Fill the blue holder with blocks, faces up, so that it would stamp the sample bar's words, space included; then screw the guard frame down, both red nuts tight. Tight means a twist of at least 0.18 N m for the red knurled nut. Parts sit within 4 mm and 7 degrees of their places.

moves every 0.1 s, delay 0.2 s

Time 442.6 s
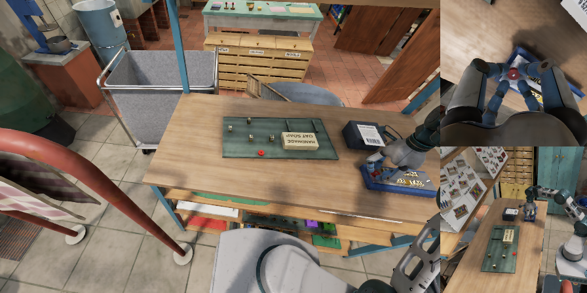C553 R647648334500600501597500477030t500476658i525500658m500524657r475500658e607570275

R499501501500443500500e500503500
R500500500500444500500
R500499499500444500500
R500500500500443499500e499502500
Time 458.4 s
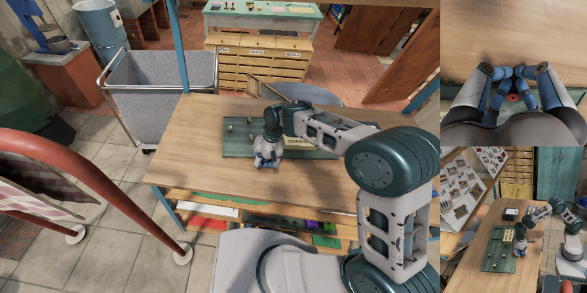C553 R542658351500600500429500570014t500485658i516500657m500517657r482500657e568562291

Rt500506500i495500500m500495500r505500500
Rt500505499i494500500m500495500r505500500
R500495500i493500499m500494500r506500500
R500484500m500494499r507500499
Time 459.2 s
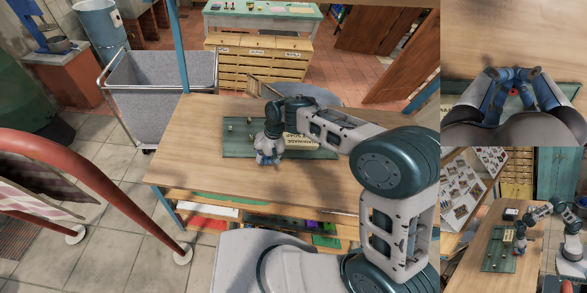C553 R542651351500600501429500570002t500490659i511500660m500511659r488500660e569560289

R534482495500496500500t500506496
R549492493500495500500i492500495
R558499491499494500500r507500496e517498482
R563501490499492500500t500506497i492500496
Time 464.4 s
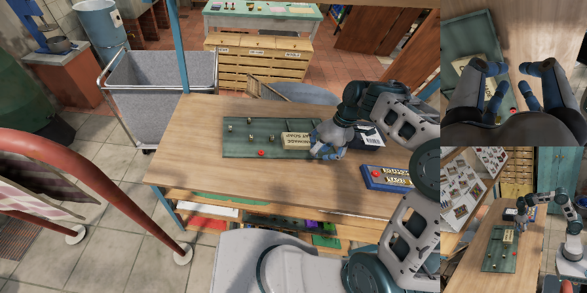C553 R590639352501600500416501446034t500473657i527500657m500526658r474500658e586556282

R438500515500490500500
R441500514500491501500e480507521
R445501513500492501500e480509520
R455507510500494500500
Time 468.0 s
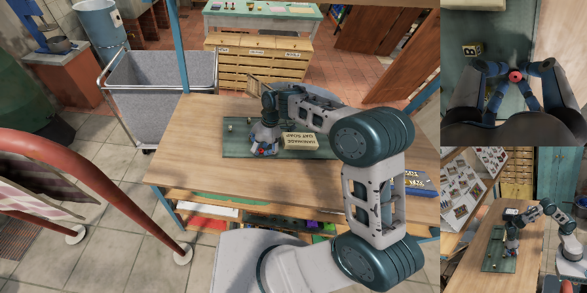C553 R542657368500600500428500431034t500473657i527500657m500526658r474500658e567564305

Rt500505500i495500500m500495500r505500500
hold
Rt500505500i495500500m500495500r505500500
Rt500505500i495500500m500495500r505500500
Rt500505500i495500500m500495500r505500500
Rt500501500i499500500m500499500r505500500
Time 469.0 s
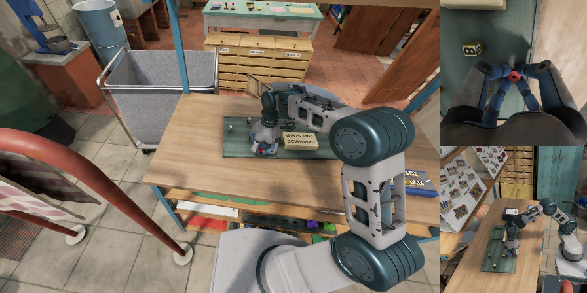C553 R542656368500600500428500430022t500480658i521500658m500521658r481500658e567564306

R501472500e503495492
R501460499500501500500
R509460497500503500500
R521472495499504500500
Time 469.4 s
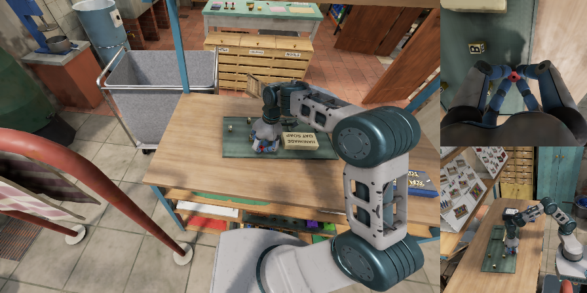C553 R543650368500600500428500431020t500481657i520500657m500520658r481500657e568563303

R537485491499505500500
R551495486500506500500
R560499483500508500500
R563500483500509500500
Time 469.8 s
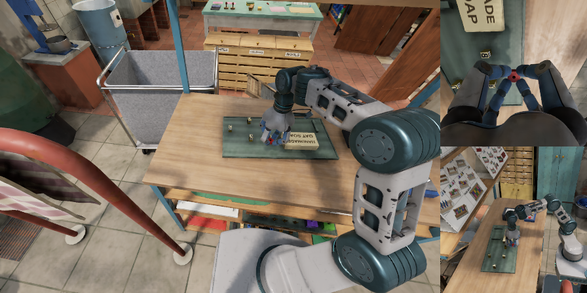C553 R551638365500600500424500435020t500481657i520500657m500520658r481500657e573559298

R563501484499510500500e521498480
R563501483499510499500e520500483
R564500483500511499500e519500484
R564500483500512500500e520502486
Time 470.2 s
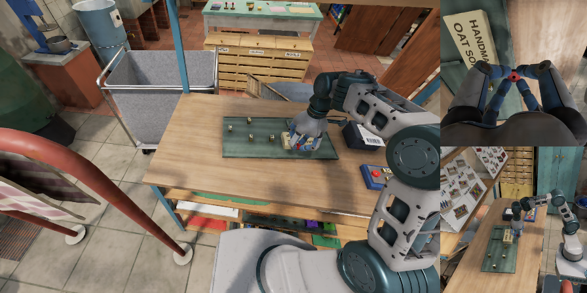C553 R578638358499600500416500445020t500481657i520500657m500520658r481500657e582556288

R564501483500512500500
R563501483500512499500
R563500484500512499500
R563500483500512500500
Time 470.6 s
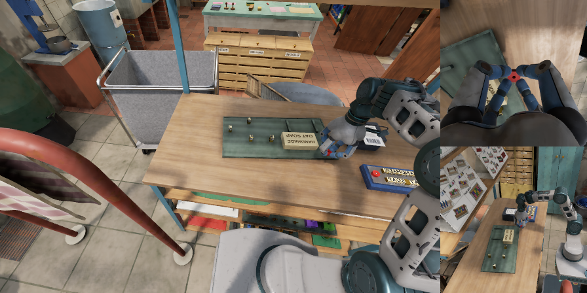C553 R605638351499600500408499460020t500481657i520500657m500520658r481500657e591557282

R564501483500512500500
R564501483500512499500
R563500483500511499500e527514502
R563500484500511499500e529518503
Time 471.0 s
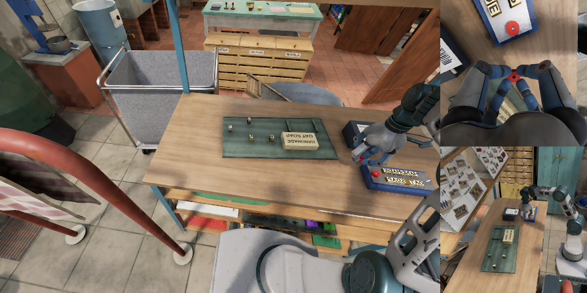C553 R633638344499600500403499477020t500481657i520500657m500520658r481500657e601559281

R564501483500510499500
R563501484500509499500
R561501485500509499500
R559501485500508499500
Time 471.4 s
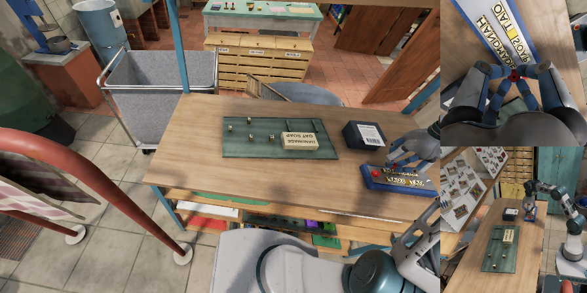C553 R660638336499600500400499493020t500481657i520500657m500520658r481500657e613566282

R552503487500506499500
R541507490500504499500
R527512494500503499500
R512515499
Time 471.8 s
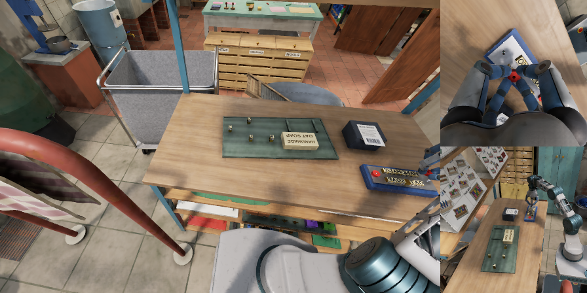C553 R685639329499600500400499504020t500481657i520500657m500520658r481500657e627575286

R503512501
R500505501
hold
R499500501
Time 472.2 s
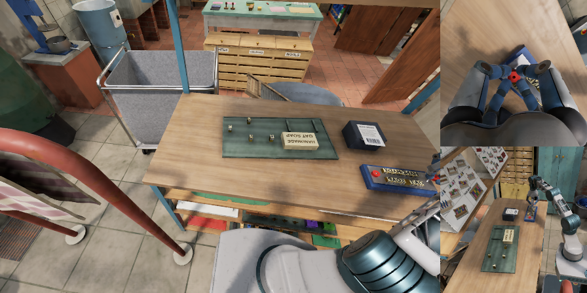C553 R692644327500600500400500507020t500481657i520500657m500520658r481500657e632581288

hold
R500500500500496500500
R500501500500488500500e502506498
R500502500500483500500
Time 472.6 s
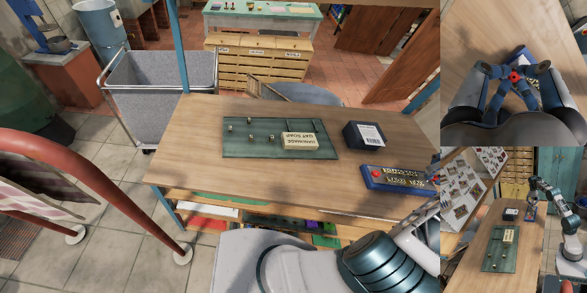C553 R692645328500600500400500507020t500481657i520500657m500520658r481500657e632581288

R500502499500482500500
R501501500500482500500
R500501500500482500500
R500502500500486500500m500491496r506500498
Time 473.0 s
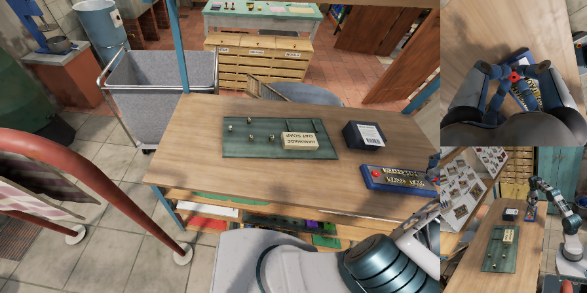C553 R693645327500600500401500486020t500481657i520500657m500520658r481500657e632582288

R500504499500493500500
R500506500
R500506500
R500500500
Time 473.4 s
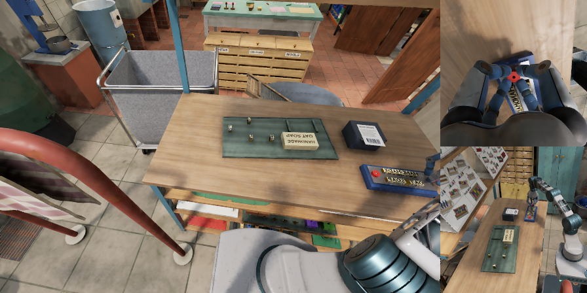C553 R693646327500600500406500467020t500481657i520500657m500520658r481500657e632583288

hold
hold
hold
hold
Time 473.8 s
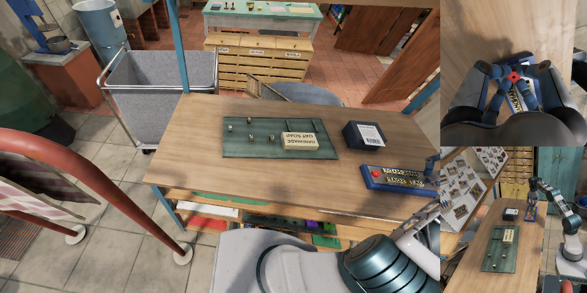C553 R693647327500600500406500466020t500481657i520500657m500520657r481500658e632583287

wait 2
R500502501
R500504501
R500506500
R500500500
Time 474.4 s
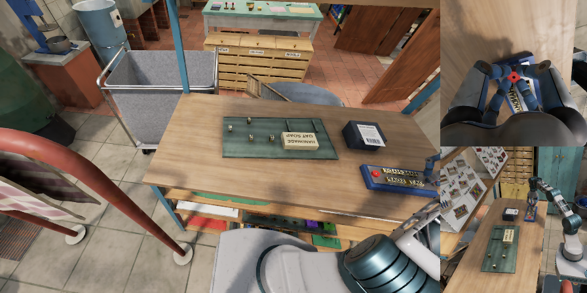C553 R693647327500600500406500467020t500481657i520500657m500520657r481500657e633583288

hold
hold
hold
hold
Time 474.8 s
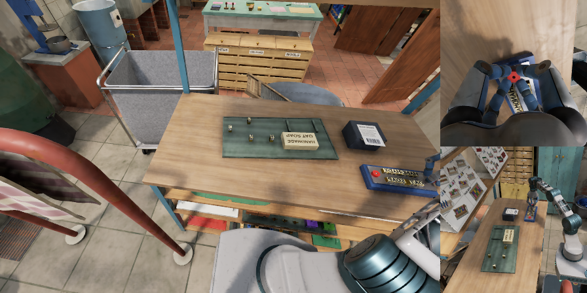C553 R693647327500600500406500467020t500481657i520500657m500520657r481500658e632583288

hold
hold
R500497500
R500493500
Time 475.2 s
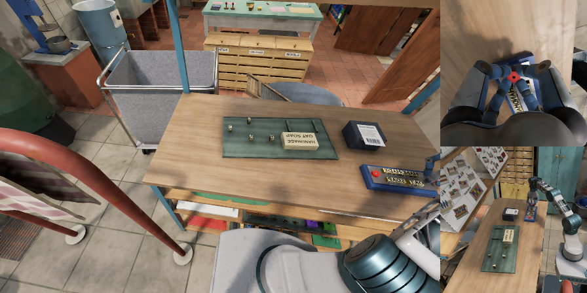C553 R693647327500600500406500467020t500481657i520500657m500520657r481500658e633583288

R500493500r507500497
R499497500
hold
hold
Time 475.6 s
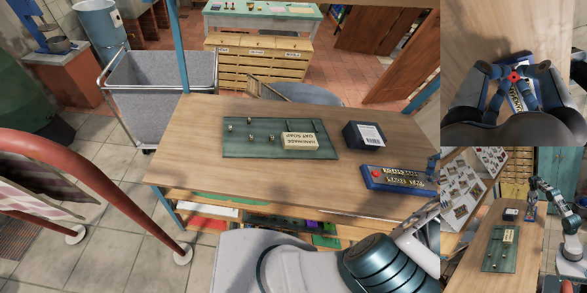C553 R693645327500600500406500467020t500481657i520500657m500520657r481500658e632582288

hold
R500501500
R500503501
R500505501
R500505501
R500505500
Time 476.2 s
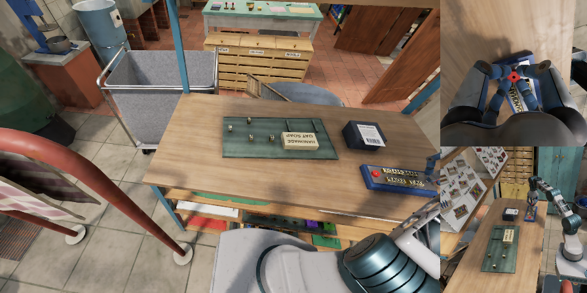C553 R693646328500600500406500467020t500481657i520500657m500520657r481500658e632582288

R500505500
R501506500
R501504500t500504499i494500498
hold
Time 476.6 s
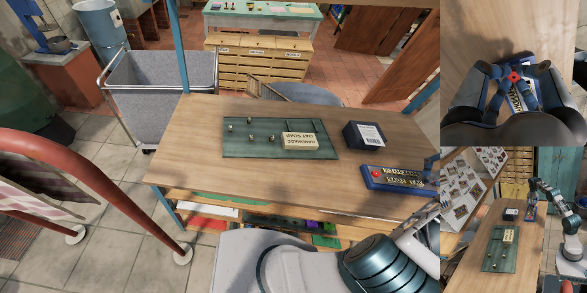C553 R693648328500600500406500467020t500481657i520500657m500520657r481500658e633583288

R500500500
hold
R501500500
hold
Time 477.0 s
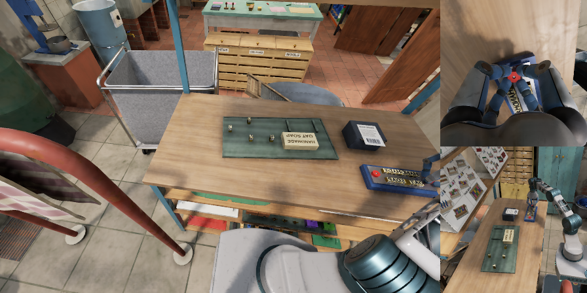C553 R692649327500600500406500467020t500481657i520500657m500520658r481500658e633583288

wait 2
R501500500500504500500
R501500500500525500500
R501500500500547500500
R501500500500558500500
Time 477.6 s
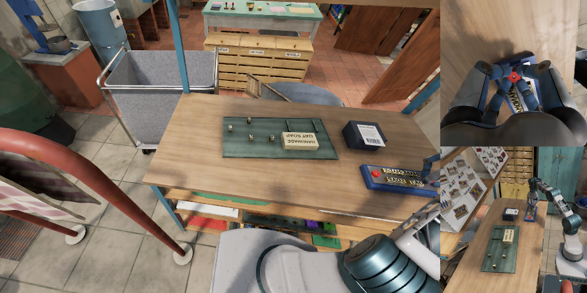C553 R693649328500600500404500473020t500481657i520500657m500520658r481500658e633583288

R501500500500561500500
R501500500500562499500e499497501
R501500501500561499500
R501500501500561500500
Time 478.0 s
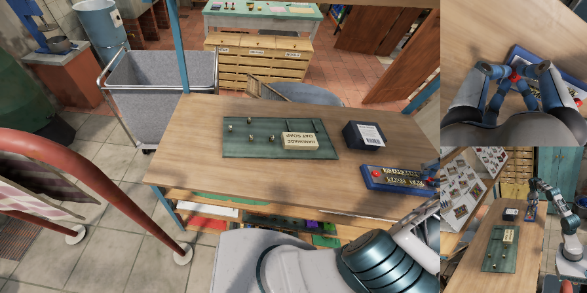C553 R693649327500600500416500554020t500481657i520500658m500520658r481500657e632581289

R501500501500561500500
R501500501500561500500i493500496
R501500501500561500500
R501500501500561500500
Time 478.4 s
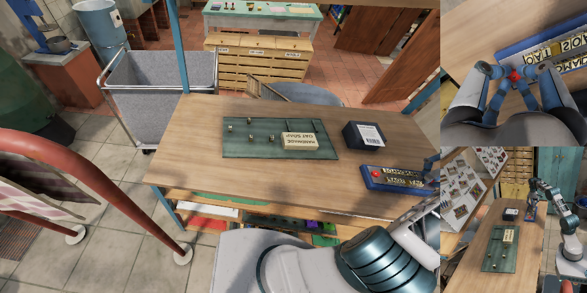C553 R693649327500600500489500599020t500481658i520500658m500520658r481500657e632579290

R501500501500561499500
R501500501500561499500e499499502
R502500501500561500500
R502500501501561500500
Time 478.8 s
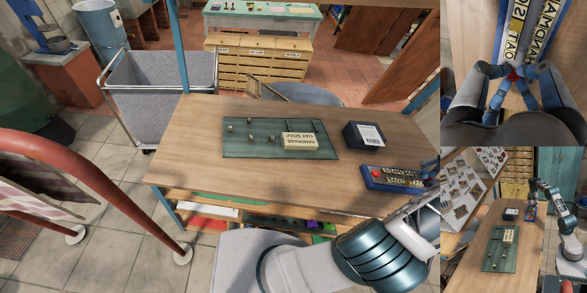C553 R692649327500600500571500571020t500481658i520500657m500519657r481500657e631577292

R501500501500561499500
R501500501500561499500i494500498m500493496r507500496
R502500501500561499500
R502500501500561499500
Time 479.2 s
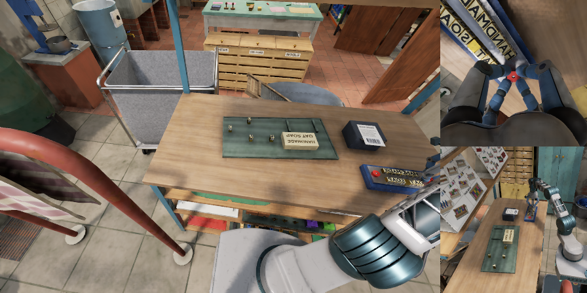C553 R692649327500600500599500489020t500480658i520500657m500519657r481500658e630576293

R501500501500561499500
R501499500500561500500t500505498i496499499m500493497r508499497
R502499500500561500500
R502500501500562499500e499499502
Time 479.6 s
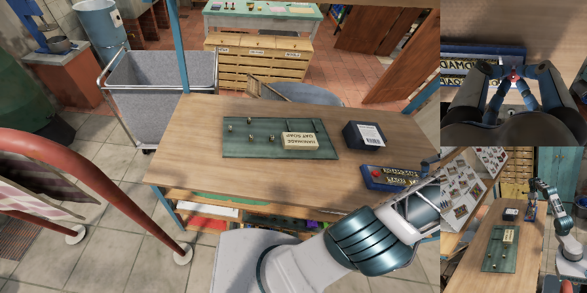C553 R692649327500600500554500416020t500480658i519500657m500519657r480500657e629575296

R501500501500562499500
R501499500500561499500
R501500501500557499500t500504498i495499498r509499496
R501500500500536500500
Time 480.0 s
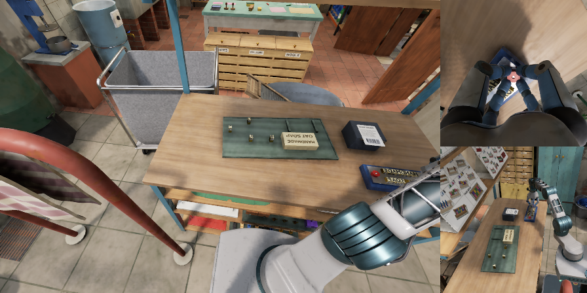C553 R692649328499600500467500406020t500481658i519500657m500520657r480500658e628575297

R502499500500514500500
hold
hold
R500500500500500500500
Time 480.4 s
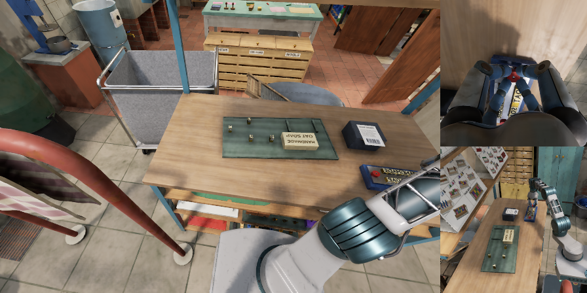C553 R692649327499600500430500428020t500481657i519500657m500520657r480500657e627575298

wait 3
R501500500500499500500i496499498m499493497r507499497
R502500500500496499500t500502499i498500499m500497499r503500499
R502499500500488499500t500499500i501500500m500501500r499500500
R501499500500477500500t500497500i503500500m500503500r497500500
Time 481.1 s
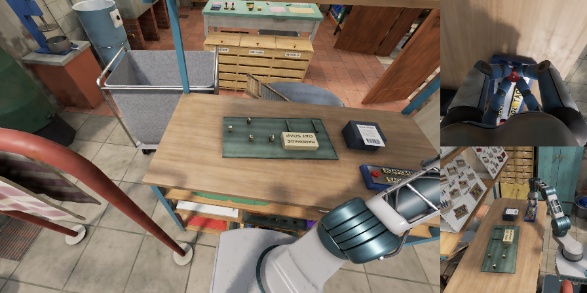C553 R692649327499600500431500427020t500481657i519500657m500520657r480500657e627575298

R500497500500461500500t500496500i504500500m500504500r496500500
R499495500500448500500t500496500
R498496500500442500500m500501499
R499499501500440500500i501500500
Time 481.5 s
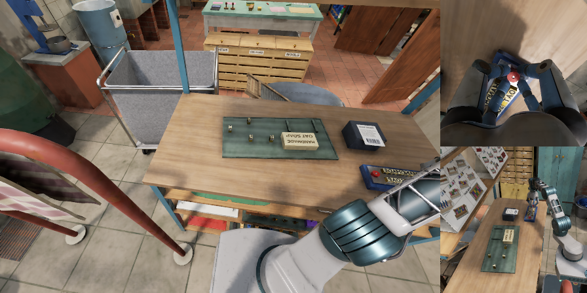C553 R692648327500600500469500405028t500477657i523500657m500524658r476500658e627575298

R500500500500440500500i501500500
R500500500500441500500
R500500500500441501500m500500501e504503492
R500500500500441501500
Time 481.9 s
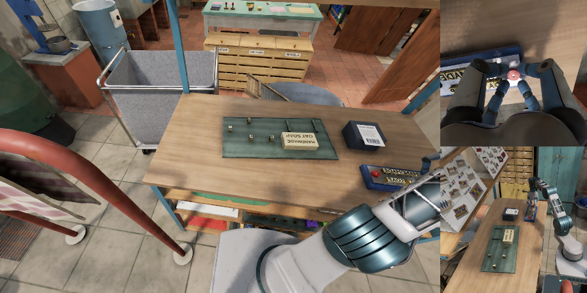C553 R692647327501600500554500416030t500476657i524500657m500524657r475500658e628574296

R500500499500441500500
R499499500500440500500
R500499500500440500500
R501500500500441500500
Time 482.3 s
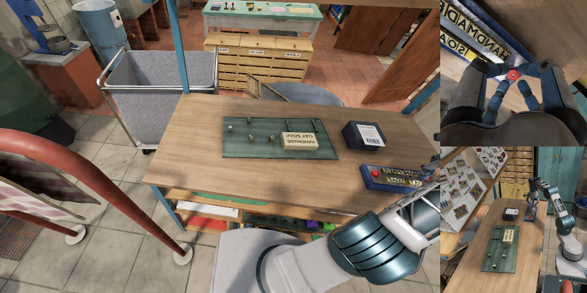C553 R692647328500600500599500488030t500476657i524500657m500524658r475500658e629575293

R500500500500441500500
R499500500500441500500e504505493
R499500500500441500500
R500500499500441500500
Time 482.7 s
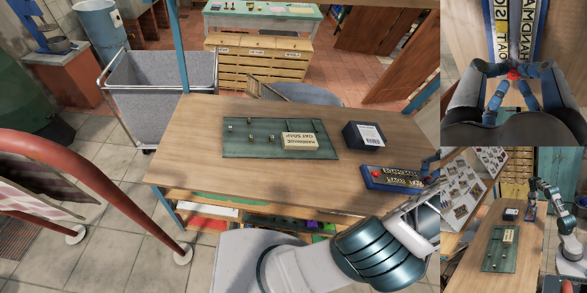C553 R692647328500600500572500569030t500476657i524500657m500524658r475500658e630576292

R500500501500440500500
R500500501500440500500
R500500499500441500500
R500500500500441500500
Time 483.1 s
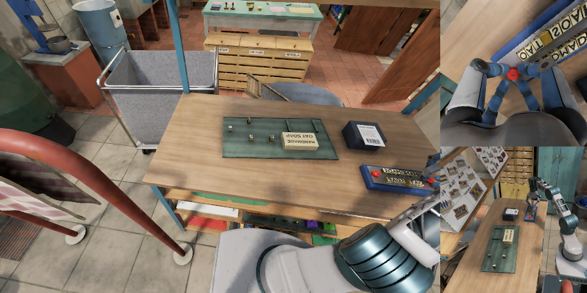C553 R692647328500600500492500600030t500476657i524500657m500524658r475500658e631577290

R500500501500441500500
R500500500500441500500e502506497
R500500499500441499500
R500501500500443499500
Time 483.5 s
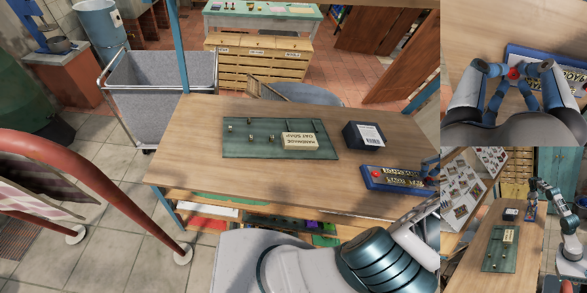C553 R692647328500600500418499558030t500476657i524500657m500524658r475500658e632579289

R500503501500455500500
R500506501500470500500
R500505500500485500500
hold
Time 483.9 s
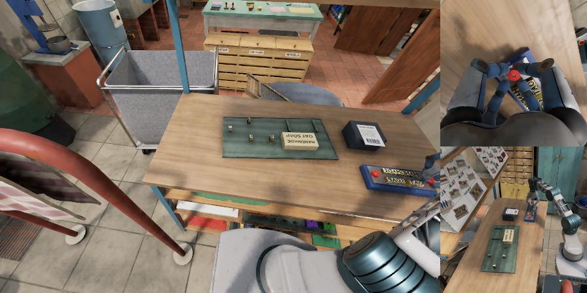C553 R692648328500600500401500488030t500476657i524500657m500524658r475500658e632581288

Rm500501500
hold
Rt500505500i495500500m500495500r506500500
hold
Rt500505500i495500500m500495500r506500499
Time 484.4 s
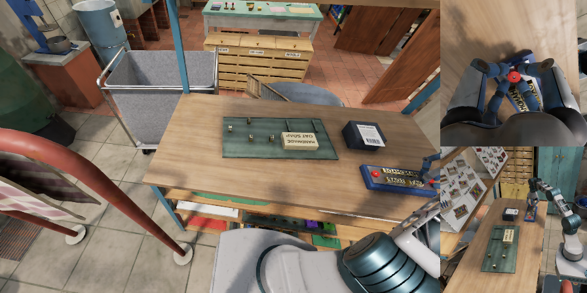C553 R692649328500600500402500480029t500476657i524500657m500523657r476500658e632582288

Rt500500499i501500500m500500499r506500500
Rt500503499i495500498m500495498r505500498
Rt500506497i490500495m500490495r509500495
R500500499500504500500i489500495e501503498
R500500499500524500500e500501498
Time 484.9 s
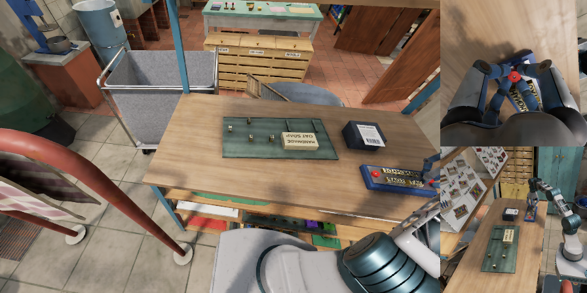C553 R692649328500600500402500480022t500480657i522500658m500521658r481500658e632581288

R500499500500546500500t500506498m500490496r509500496
R500499500500557500500
R500499500500559500500t500506497i489500495m500489495r510500495
R500499500500559500500t500507497i488500495m500488495r512500495e499497502
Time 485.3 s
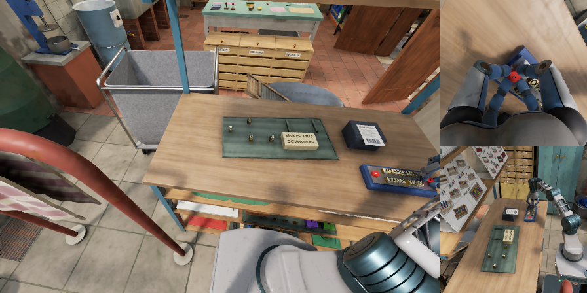C553 R692649328500600500403500525020t500480657i521500657m500520657r481500657e632581288

R499499500500558500500m500488494r512500494
R499499500500558500500
R499499500500559500500i488500494
R499499501500559500500t500508496e500498502
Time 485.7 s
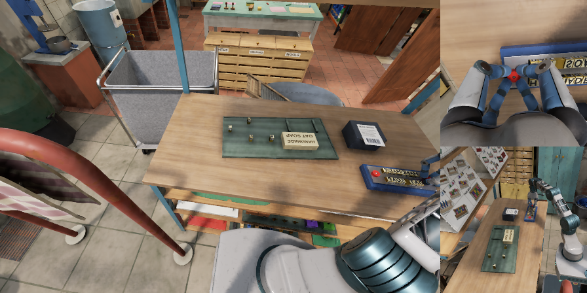C553 R692649327500600500457500590020t500481657i520500657m500519657r481500657e631579289

R499499501500559500500
R500499501500559500500
R500499501500559500500
R500499501500558500500
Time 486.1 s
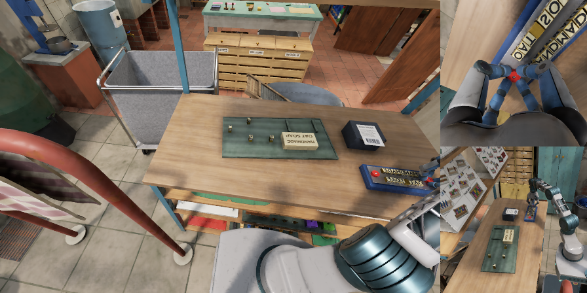C553 R692650328500600500542500591020t500481657i520500657m500519657r481500657e631578290

R500499501500558500500
R500499501500559500500
R500499501500559500500
R500499501500558500500e499499502
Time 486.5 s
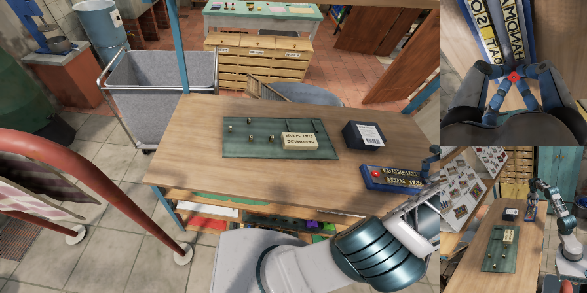C553 R692650327500600500596500527020t500481657i520500657m500519657r481500657e630576292

R500499501500558499500
R501499501500559499500
R501499501500559500500
R501499501501559500500
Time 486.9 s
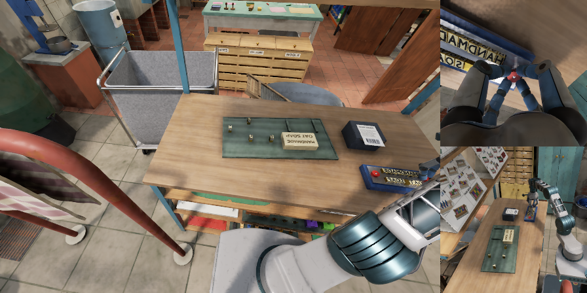C553 R692650327500600499583500443020t500481657i520500657m500519657r481500657e629575294

R501499501500559499500
R501498501500559499500
R501499501500558500500
R501499500500558500500e498501502
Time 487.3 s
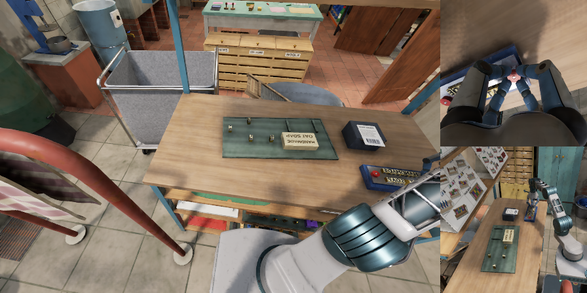C553 R692650328500600500509500400020t500481657i520500657m500520657r481500657e628575296

R501498500500555499500
R501498500500535499500
R500499500500513500500
hold
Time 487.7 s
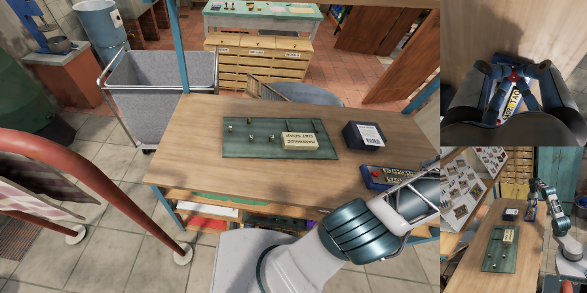C553 R692650328500600500435500424020t500481657i520500657m500520657r481500657e627575298

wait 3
R500498500
R501497500
hold
hold
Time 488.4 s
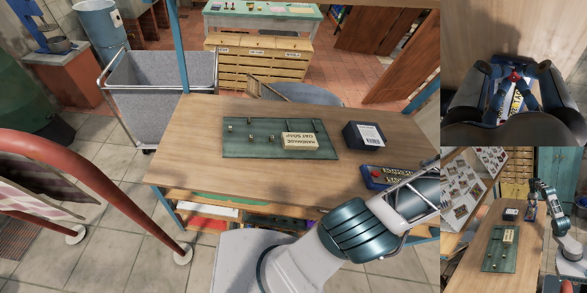C553 R692650328500600500431500427020t500481657i520500657m500520657r481500657e627575298

R500500500500500500500
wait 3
R500498500500499500500t500506498i490500496m501489495r510500495
R500497500500497499500t500502499i496500498m500495498r504500498
R501497500500488499500t500499500i501500500m500501500r499500500
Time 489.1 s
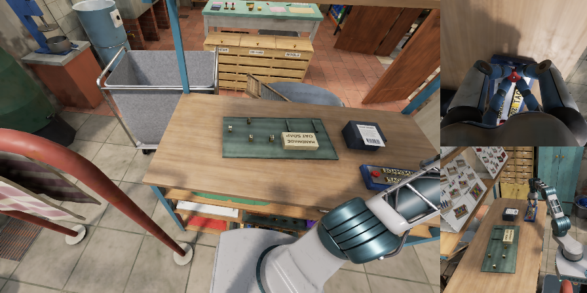C553 R692650328499600500431500427020t500481657i520500657m500520657r481500657e627575298

R500497500500477500500t500497500i503500500m500503500r497500500
R500495499500461500500i503500500m500503500
R500494499500448500500
R500495499500442500500t500499500i501500500r497500500
